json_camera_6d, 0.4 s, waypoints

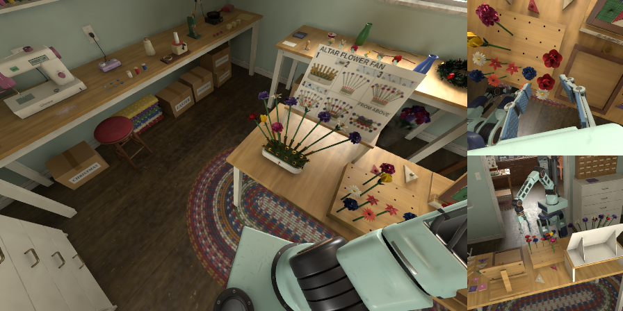R 709 197 513, -4 45 89, 100 9 0, 72. Base. Camera 787, 0 -57 -82
{"arm": {"position": [0.709, 0.197, 0.513], "rotation": [0.079, -0.889, 0.451, 0.996, 0.090, 0.003], "gripper": 0.072}, "base": [0.000, 0.000, 0.000]}

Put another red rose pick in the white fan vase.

{"arm": {"position": [0.708, 0.222, 0.550], "rotation": [0.080, -0.890, 0.450, 0.996, 0.090, 0.001], "gripper": 0.072}, "base": [0.000, 0.000, 0.000]}
